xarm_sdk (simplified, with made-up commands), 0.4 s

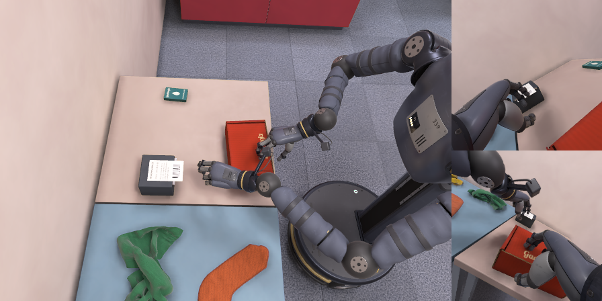R 489 -65 77, 33 23 -92, 94 1 34, 60, tips 15 9 124, 24 84 125, 6 85 126, -10 40 66, -21 39 60. L 699 3 97, 42 -34 -84, -86 16 -49, 33, tips 15 -28 124, 24 -86 126, 6 -66 125, -10 -40 66, -21 -39 59. Base. Camera 724 520 1134, -7 -50 -86, -100 3 6
right.set_servo_cartesian([489.1, -65.4, 76.9, 159.4, -12.1, 95.1])
right.set_gripper_position(535)
right.move_thumb(15.1, 9.2, 124.4)
right.move_index(23.7, 84.2, 125.2)
right.move_middle(5.8, 85.1, 125.6)
right.move_ring(-9.9, 40.2, 65.8)
right.move_little(-21.4, 38.7, 59.5)
left.set_servo_cartesian([699.3, 3.0, 97.2, -149.8, -13.2, -108.0])
left.set_gripper_position(289)
left.move_thumb(15.5, -28.2, 123.7)
left.move_index(23.6, -85.9, 125.8)
left.move_middle(6.4, -65.7, 125.0)
left.move_ring(-9.6, -40.3, 65.9)
left.move_little(-20.8, -38.9, 59.2)
base.move(0.0, 0.0, 0.0)

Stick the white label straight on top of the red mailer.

right.set_servo_cartesian([514.7, -99.9, 107.0, 163.8, -11.7, 102.9])
right.set_gripper_position(281)
right.move_thumb(15.1, 23.7, 124.5)
right.move_index(23.7, 67.3, 125.3)
right.move_middle(6.8, 70.1, 125.6)
right.move_ring(-9.9, 40.2, 65.9)
right.move_little(-20.7, 38.8, 58.9)
left.set_servo_cartesian([742.0, -7.2, 94.1, -136.9, -7.9, -102.5])
left.set_gripper_position(233)
left.move_thumb(15.3, -26.3, 124.2)
left.move_index(23.6, -69.6, 125.8)
left.move_middle(6.3, -66.6, 125.5)
left.move_ring(-9.6, -40.4, 66.7)
left.move_little(-21.3, -38.9, 59.5)
